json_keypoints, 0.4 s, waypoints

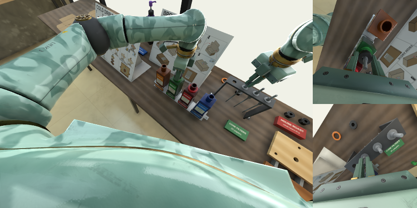R 489 -328 192, 0 0 -100, -86 -51 0, 7. L 480 -14 176, 0 0 -100, 98 -18 0, 37. Base. Camera 120 13 568, 42 10 -90, 22 -97 0
{"right": {"points": [488.9, -327.3, 311.6, 501.0, -320.8, 191.7, 477.8, -334.6, 191.6]}, "left": {"points": [480.3, -13.7, 296.0, 508.3, -19.2, 176.1, 452.3, -9.1, 176.0]}, "base": [0.0, 0.0, 0.000]}

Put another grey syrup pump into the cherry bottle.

{"right": {"points": [489.4, -327.2, 311.2, 501.2, -320.8, 191.3, 478.3, -334.4, 191.2]}, "left": {"points": [480.1, -13.9, 294.3, 494.1, -36.3, 174.4, 466.7, 7.9, 174.3]}, "base": [0.1, 0.1, 0.000]}
